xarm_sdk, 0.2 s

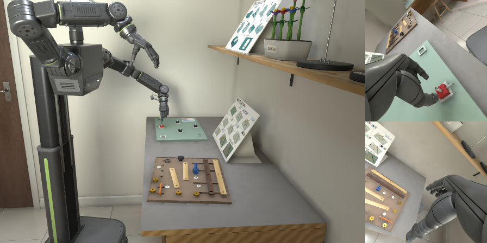R 453 -305 530, 0 0 -100, 100 0 0, 81, tips 13 -10 103, 18 89 104, 3 90 105, -11 90 102, -24 88 86. L 394 468 76, 0 -1 -100, -23 97 -1, 20, tips 13 -16 104, 13 -62 106, 5 -36 62, -9 -33 54, -18 -33 48. Base. Camera 707 -1387 657, -9 95 -30, 99 10 3
right.set_servo_cartesian([453.2, -305.1, 529.6, -179.9, 0.0, 90.0])
right.set_gripper_position(850)
right.move_thumb(12.5, -10.4, 103.3)
right.move_index(17.7, 89.0, 104.3)
right.move_middle(3.3, 89.6, 105.3)
right.move_ring(-10.5, 89.9, 102.2)
right.move_little(-23.7, 87.8, 85.8)
left.set_servo_cartesian([393.9, 468.2, 76.3, -179.7, -0.1, -166.7])
left.set_gripper_position(215)
left.move_thumb(12.6, -16.5, 104.4)
left.move_index(12.6, -62.5, 105.5)
left.move_middle(5.4, -36.5, 61.7)
left.move_ring(-8.7, -33.3, 53.9)
left.move_little(-18.3, -33.3, 47.8)
base.move(0.0, 0.0, 0.0)

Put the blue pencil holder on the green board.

right.set_servo_cartesian([453.1, -305.2, 529.7, -179.9, 0.0, 90.0])
left.set_servo_cartesian([393.3, 467.8, 92.8, -179.5, -0.3, -166.7])
left.set_gripper_position(213)
left.move_thumb(12.7, -16.5, 104.5)
left.move_index(12.6, -62.4, 105.5)
left.move_middle(5.4, -36.6, 61.8)
left.move_ring(-8.8, -33.4, 54.7)
left.move_little(-18.2, -33.3, 48.1)
